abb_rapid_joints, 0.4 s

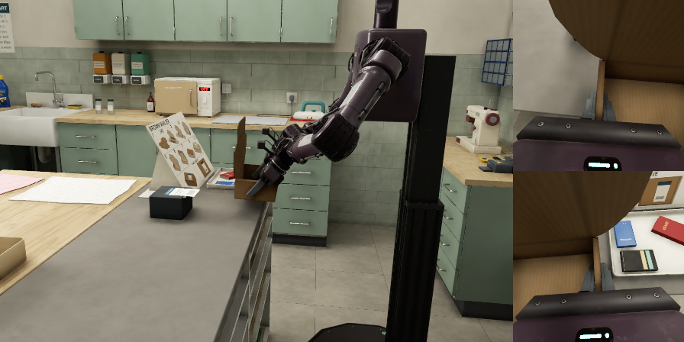R joints 17 42 -67 115 21 -65 51, 466 -104 79, 67 2 -74, 4 -100 1, 8. L joints 36 47 -86 116 7 -71 82, 451 105 72, 66 3 -75, 4 -100 -1, 9. Torso joints 862. Base. Camera 250 1489 517, 13 -96 -26, -99 -14 2
T_ROB_R: MoveAbsJ [17.0,42.2,-66.8,115.4,21.3,-65.4,51.1], vmax, fine, tool0;
T_ROB_R: g_MoveTo 8.4;
T_ROB_L: MoveAbsJ [36.1,46.7,-85.8,116.5,6.7,-71.2,82.1], vmax, fine, tool0;
T_ROB_L: g_MoveTo 8.7;
Set_torso [862.0];
Set_base [0.0,0.0,0.0];

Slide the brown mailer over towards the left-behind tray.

T_ROB_R: MoveAbsJ [16.8,41.8,-65.9,115.5,20.2,-66.4,51.2], vmax, fine, tool0;
T_ROB_R: g_MoveTo 4.1;
T_ROB_L: MoveAbsJ [38.0,46.9,-88.2,116.2,8.7,-71.6,81.8], vmax, fine, tool0;
T_ROB_L: g_MoveTo 0.0;
Set_base [-1.2,-35.8,0.1];
